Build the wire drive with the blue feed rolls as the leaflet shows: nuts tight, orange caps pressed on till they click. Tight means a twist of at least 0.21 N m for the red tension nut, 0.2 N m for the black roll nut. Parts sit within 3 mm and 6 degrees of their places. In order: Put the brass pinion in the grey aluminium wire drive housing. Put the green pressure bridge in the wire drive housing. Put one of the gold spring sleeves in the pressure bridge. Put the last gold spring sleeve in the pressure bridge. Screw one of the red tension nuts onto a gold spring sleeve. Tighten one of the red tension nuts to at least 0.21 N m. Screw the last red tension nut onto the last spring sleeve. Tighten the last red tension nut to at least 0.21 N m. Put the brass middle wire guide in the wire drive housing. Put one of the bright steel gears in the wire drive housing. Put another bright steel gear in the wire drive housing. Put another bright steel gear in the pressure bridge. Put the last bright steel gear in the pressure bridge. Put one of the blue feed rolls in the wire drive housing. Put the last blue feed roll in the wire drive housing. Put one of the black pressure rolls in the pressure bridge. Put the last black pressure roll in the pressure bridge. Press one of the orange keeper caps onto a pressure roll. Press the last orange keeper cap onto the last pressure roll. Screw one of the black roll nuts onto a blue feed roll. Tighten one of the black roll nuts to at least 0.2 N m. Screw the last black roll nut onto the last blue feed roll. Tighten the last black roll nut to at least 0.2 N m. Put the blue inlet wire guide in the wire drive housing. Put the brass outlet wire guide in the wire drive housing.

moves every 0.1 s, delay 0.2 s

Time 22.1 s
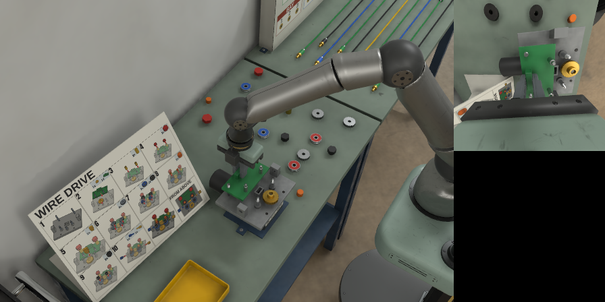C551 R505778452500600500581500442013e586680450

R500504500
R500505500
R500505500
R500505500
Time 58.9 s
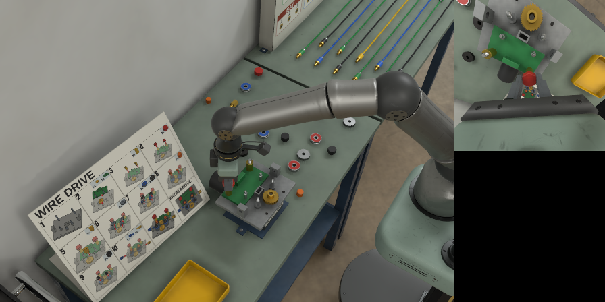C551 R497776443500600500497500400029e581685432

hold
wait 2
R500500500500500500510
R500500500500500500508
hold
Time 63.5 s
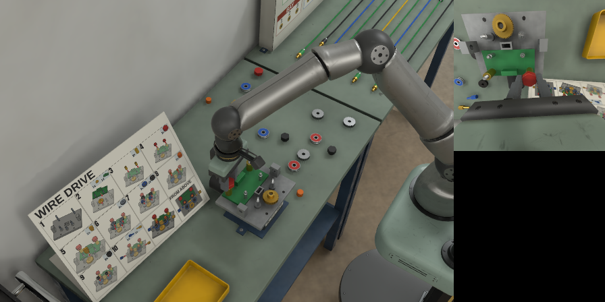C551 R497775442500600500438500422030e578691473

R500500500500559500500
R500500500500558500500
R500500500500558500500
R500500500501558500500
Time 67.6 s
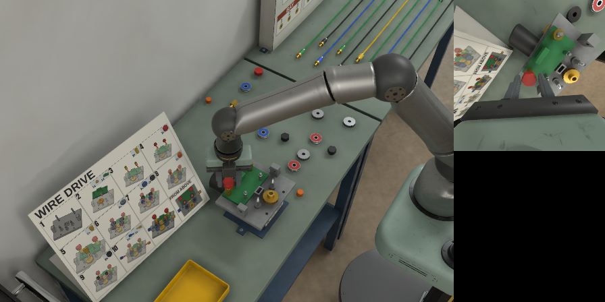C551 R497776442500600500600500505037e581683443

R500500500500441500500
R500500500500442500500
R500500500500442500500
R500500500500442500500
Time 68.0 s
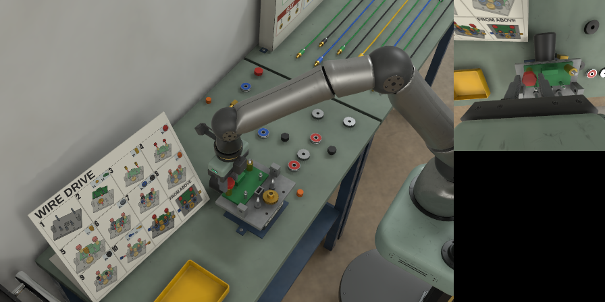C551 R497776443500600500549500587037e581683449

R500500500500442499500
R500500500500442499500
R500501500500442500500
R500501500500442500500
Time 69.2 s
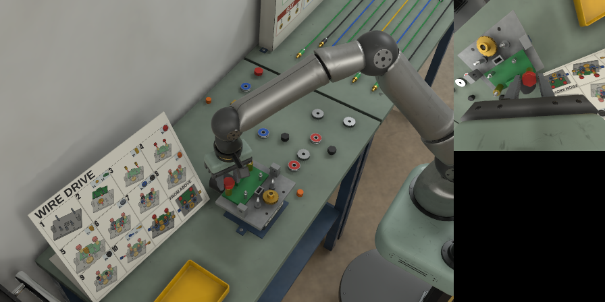C551 R497776443500600500418500442037e579689469

R500501500500443500463
R500500500500459500500
R500500500500483500500
hold
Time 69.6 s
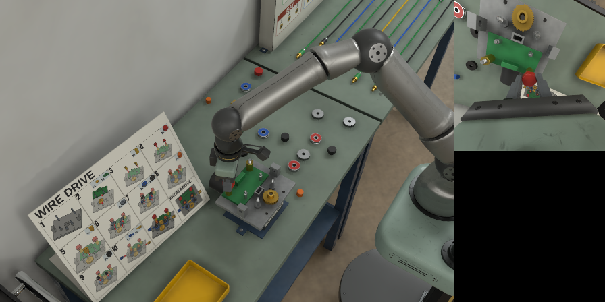C551 R497776443500600500490500401030e578693476

R500500500499501500500
R500500500499519500500
R500500500500542500500e501495491
R500500500500555500500
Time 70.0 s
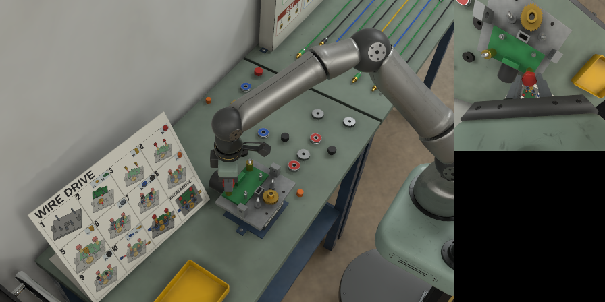C551 R497776443500600500493500400030e578693477

R500500500500558500500
R500500500500558500500
R500500500500558500500
R500500500500558500500
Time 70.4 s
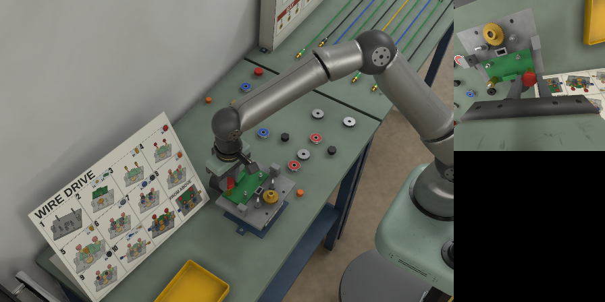C551 R497776442500600500422500438030e579690471

R500500500500558500500
R500500500500559500500
R500500500500558500500
R500500500500558500500
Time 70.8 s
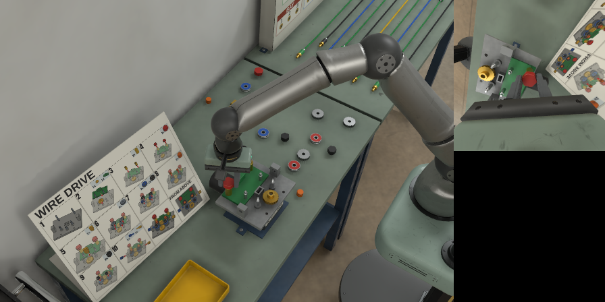C551 R497776442500600500402500522030e580687464

R500500500500558500500
R500500500500558500500
R501500500500559500500
R501500500500558500500
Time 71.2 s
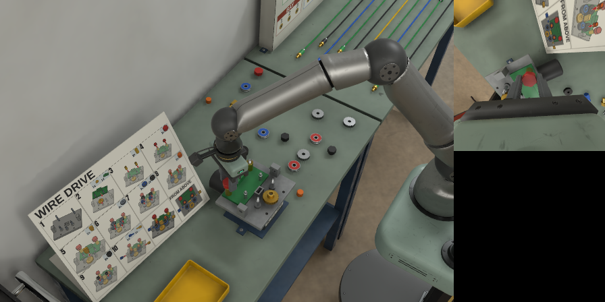C551 R497776442500600500457500590030e580685457

R501499500500558500500
R501499500500558499500
R501499500500558499500
R501499500500559500500
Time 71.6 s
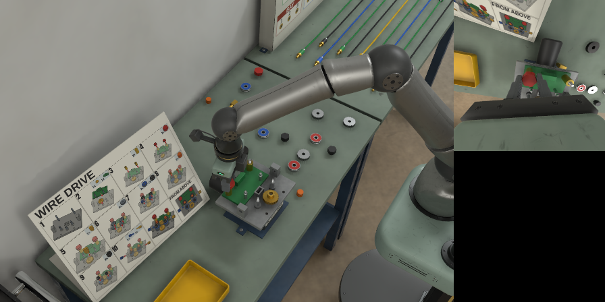C551 R497776443500600500543500590030e581684451

R500499499500558500500
R500499499500558500500
R500499499500558500500
R500499499500558500500
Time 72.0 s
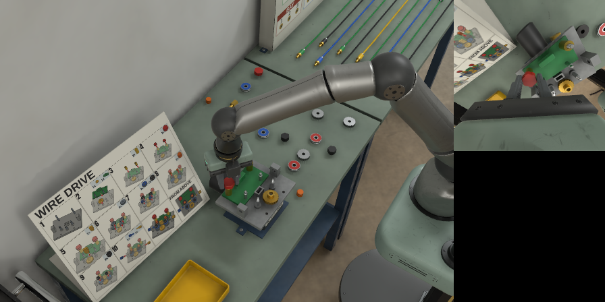C551 R497776443500600500597500522030e581683445

R500499499500558500500
R500499499500559500500
R500499499500559500500
R500499499500558500500
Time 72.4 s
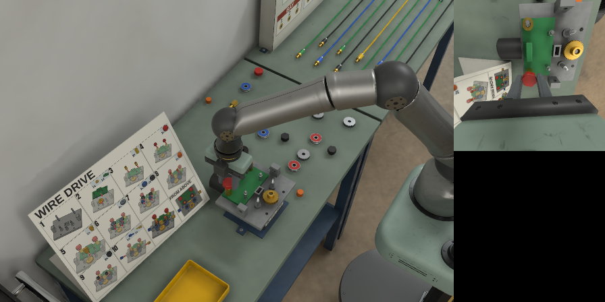C551 R497776443500600500578500438030e581684438

R500499499500557500500
R500499500500541500500
R500499500500516500500
R500499500500503500500
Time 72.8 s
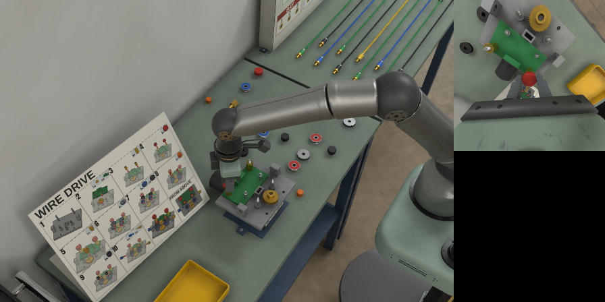C551 R497776443500600500504500400030e581685431

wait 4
R500498500
hold
hold
R500498500500500500510
R500498500500500500507
hold
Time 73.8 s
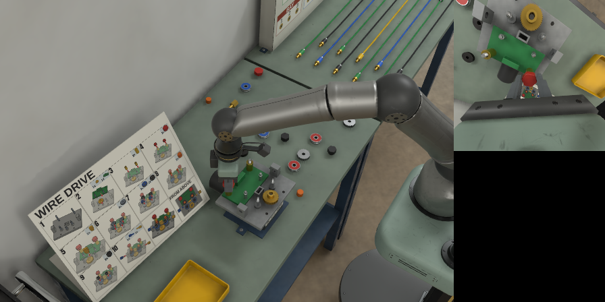C551 R497776443500600500497500400030e581685430

hold
R500501500500492500500
R500501500500470500500
R500500500500451500500
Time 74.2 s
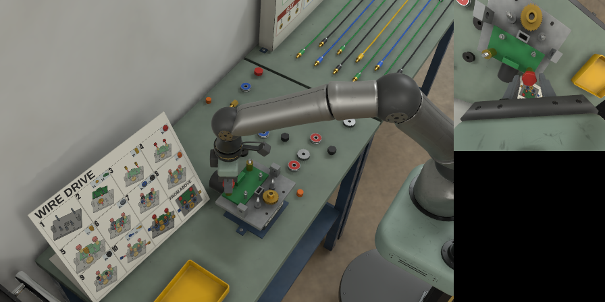C551 R497776443500600500497500400040e581685430

R500499500500443500500
R500500500500442500500
R500501500500442499500
R500500500500442499500
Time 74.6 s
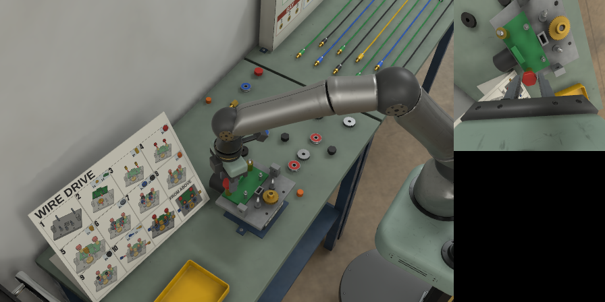C551 R497776442500600500558500418037e581684435

R500500500500442500500
R501500500500441500500
R500500500500442500500
R500500500499442500500
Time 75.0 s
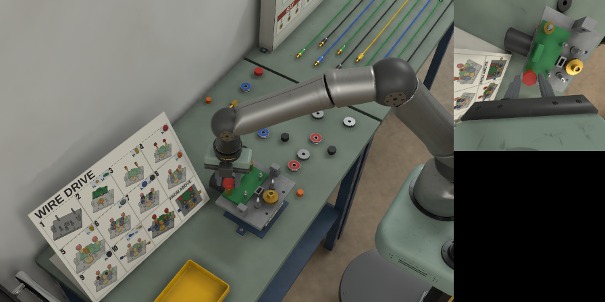C551 R497776442500600500600500494037e581684441

R500500500500442500500
R500500500500442500500
R500500500500442499500
R500500501500442499500
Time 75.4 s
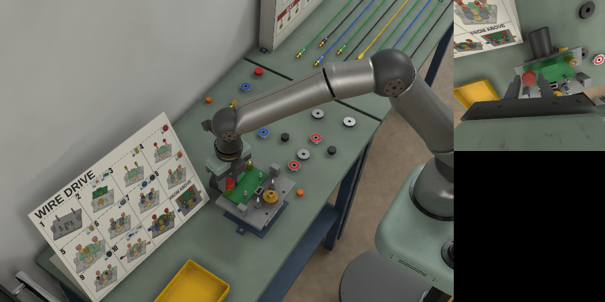C551 R497776443500600500567500574037e581683448

R500500500500442500500
R500500500500442500500
R500500500500442500500
R500500500500442500500
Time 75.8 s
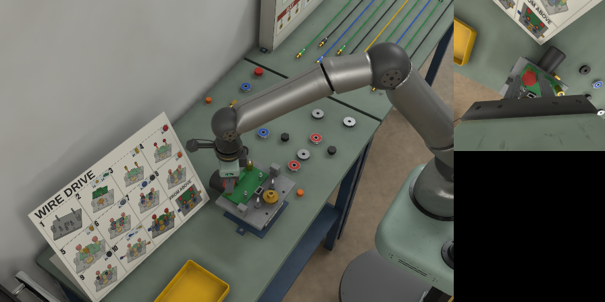C551 R497776442500600500484500599037e581684454

R500500500500442500500
R500501500500442500500
R500501500500441500500
R500500500500442500500
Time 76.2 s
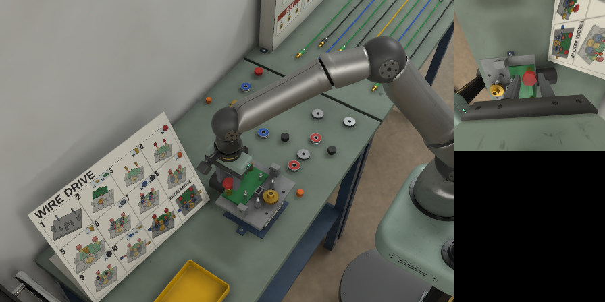C551 R497776443500600500413500549037e580686460

R500500500500442500500
R500500500500442500500
R500500500500442500500
R500500500500442500500
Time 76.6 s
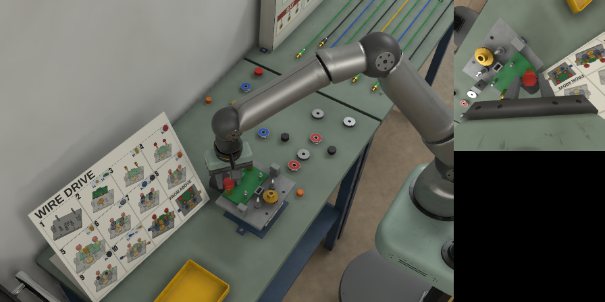C551 R497776443500600500408500462037e579688467

R500500500500442500500
R500500500500449500463
R500500500500471500500
hold
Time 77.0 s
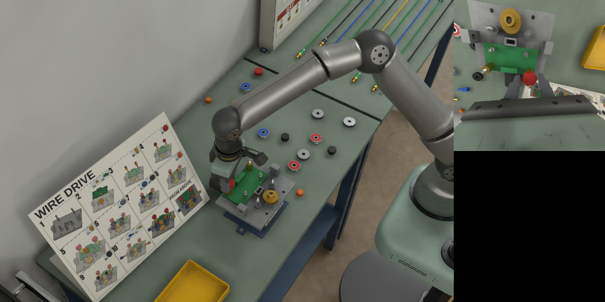C551 R497776443500600500472500404037e578692474

hold
R500501500500508500500
R500501500500530500500
R500501500500550500500
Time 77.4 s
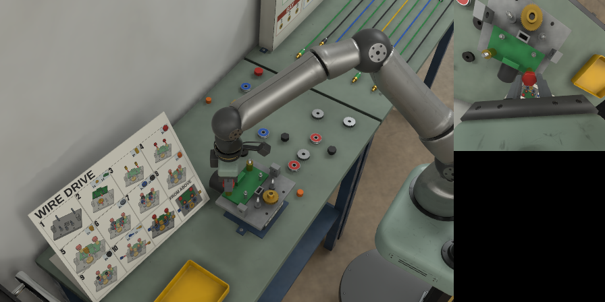C551 R497776443500600500497500400030e578693476

R500501500500557500500
R500501500500558500500
R500501500500558500500
R500501500500558500500
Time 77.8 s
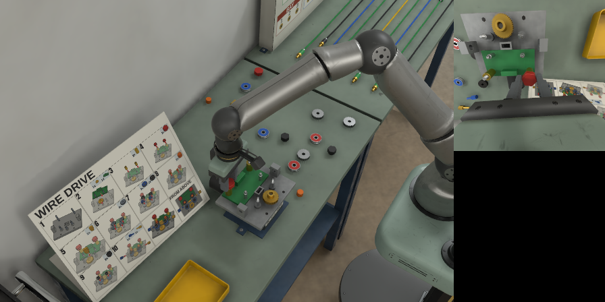C551 R497776442500600500447500415030e579690471

R500501500500559500500
R500501500500558500500
R500500500500558500500
R500500500500559500500
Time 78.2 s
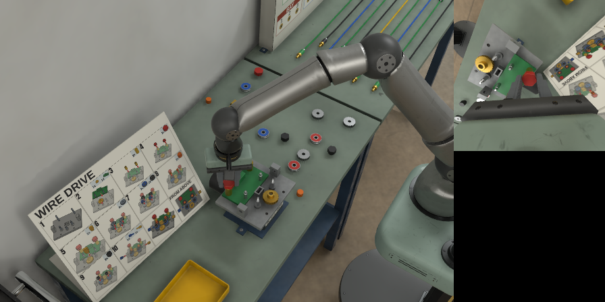C551 R497776442500600500400500500030e580687464

R500500500500558500500
R500500500500558500500
R500500500500558500500
R501500500500558500500
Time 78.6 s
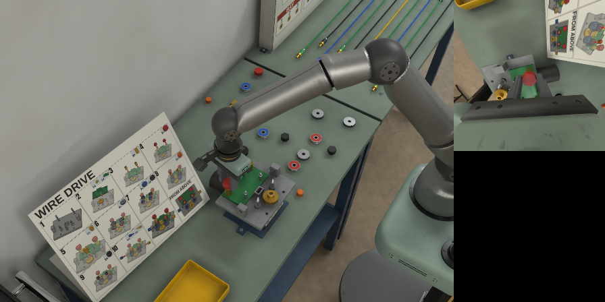C551 R497776442500600500438500578030e580685457

R501500500500558500500
R501500500500558499500
R500500500500558499500
R500500500500558500500
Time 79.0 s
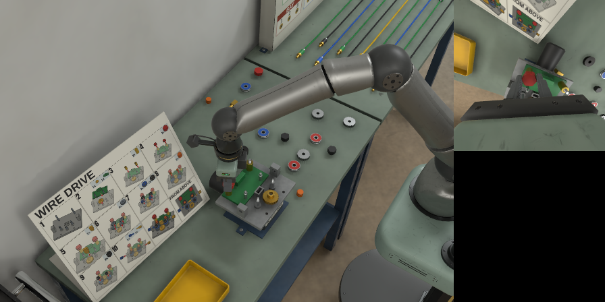C551 R497776443500600500522500597030e581684450

R500500500500558500500
R500500500500559500500
R500500500500558500500
R500500500500558500500
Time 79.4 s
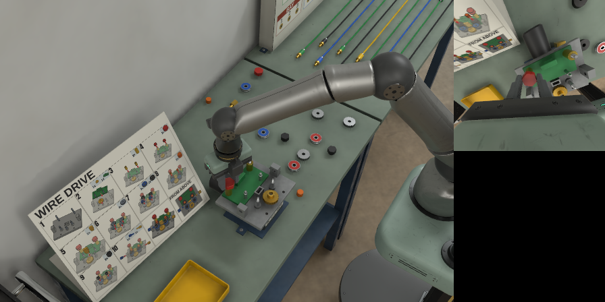C551 R497776443500600500590500543030e581684444

R500500500501558500500
R500500500501558500500
R500500499500558500500
R500500500500559500500
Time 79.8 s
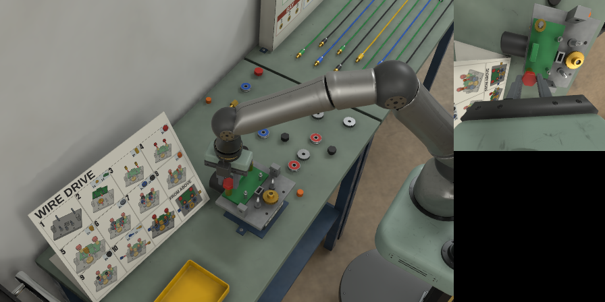C551 R497776443500600500590500457030e581684438

R500500500500558500500
R500500500500551500500
R500500500500528500500
R500500500500508500500
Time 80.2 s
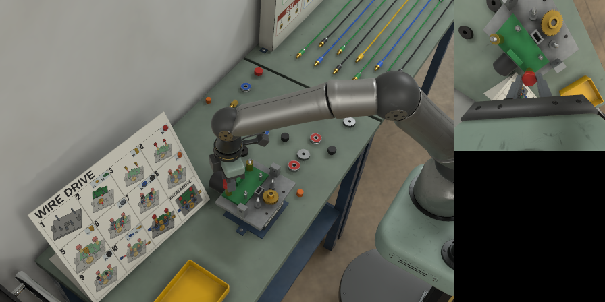C551 R497776443500600500522500402030e581685431

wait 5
R500501500
hold
hold
R500501500500500500510
R500501500500500500507
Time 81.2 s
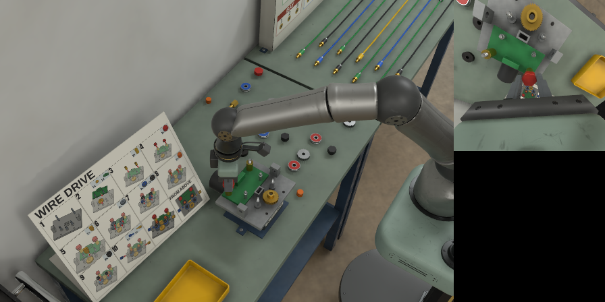C551 R497776443500600500497500400030e581686429

hold
hold
R500500500500494500500
R500500500500474500500
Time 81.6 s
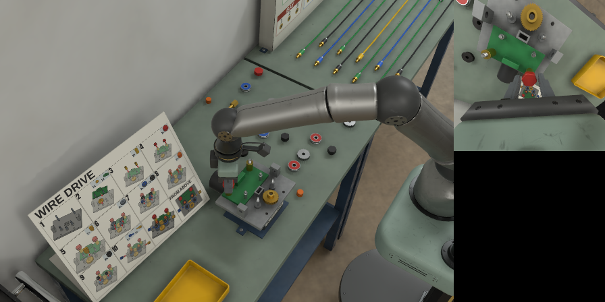C551 R497777443500600500497500400037e581686429

R500499500500457500500
R500499500500450500500
R500500500500449500500
R500500500500449500500
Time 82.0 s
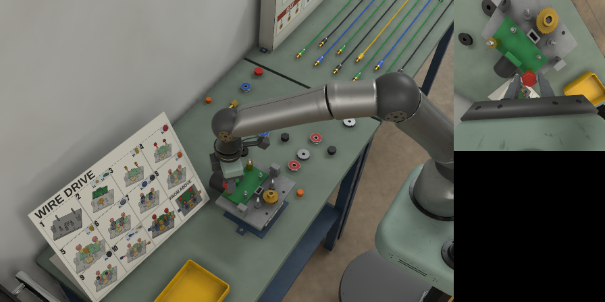C551 R497777443500600500533500406037e581685432

R500500500500449500500
R500500500500449500500
R500500500500456500463
R500500500500475500500
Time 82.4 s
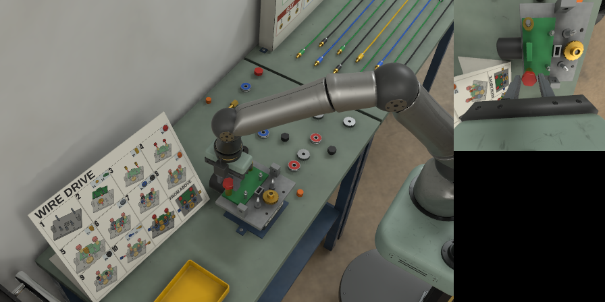C551 R497776442500600500590500457037e581684438

hold
hold
R500500500500507500500
R500500500500525500500
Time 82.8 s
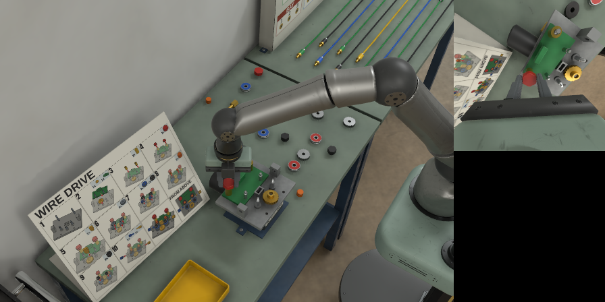C551 R497776443500600500600500497030e581684441

R500500500500542500500
R500499500500548500500
R500499500500549500500
R500500500500549500500
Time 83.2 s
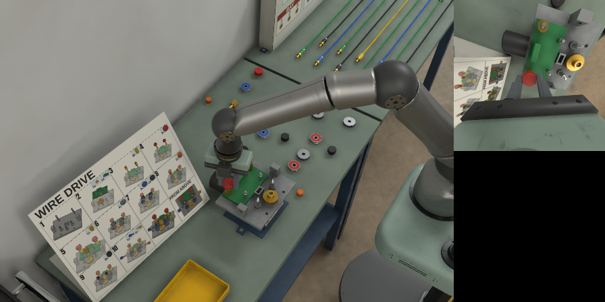C551 R497776443500600500593500463030e581684438

R500500500500549500500
R500500500500549500500
R500500500500544500500
R500500500500525500500
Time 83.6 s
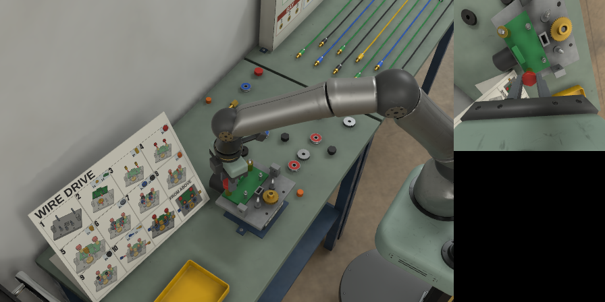C551 R497776443500600500543500410028e581685433

R501500500500509500500
hold
hold
R500500500500501500510
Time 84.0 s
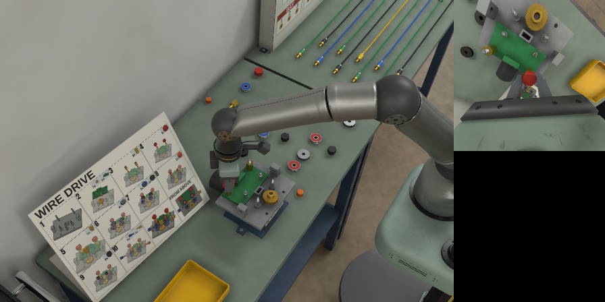C551 R497776443500600500505500400030e581686430

R500500500500501500505
hold
hold
hold
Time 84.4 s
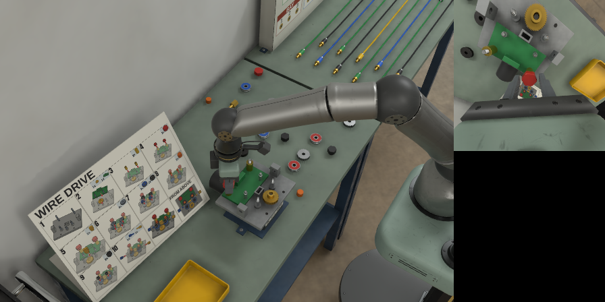C551 R497776443500600500504500400040e581686430

hold
hold
hold
hold
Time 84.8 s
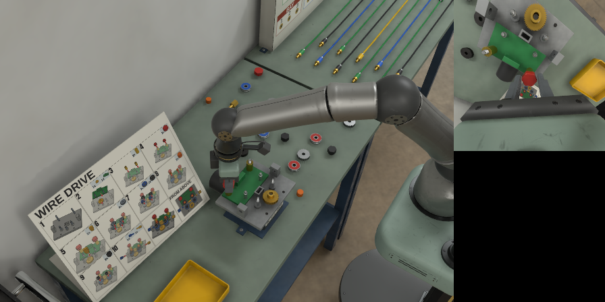C551 R497776443500600500503500400035e581686430

hold
R500488500
R501478502500499500511
R503479512500495500500
R504486526500489500500
R507493541500482500500
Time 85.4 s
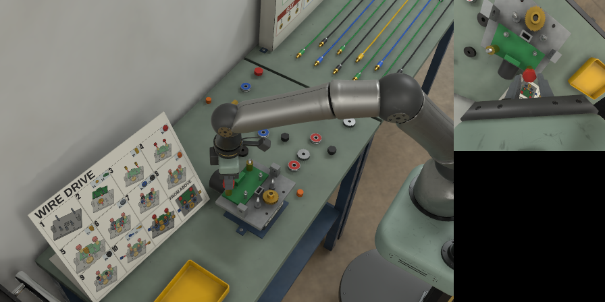C551 R497772443500600500504500400035e582684430

R509499551500477500500
R510503556500475499500
R510505556500475499500
R510506555500475500500
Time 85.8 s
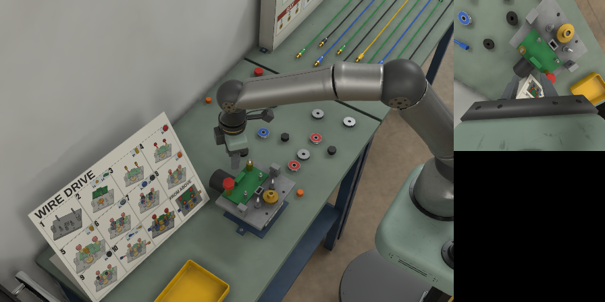C551 R500768460500600500529500404046e584681439

R510507555500475500500
R510509555500475500500
R509510555500475500500
R509510556500475500500
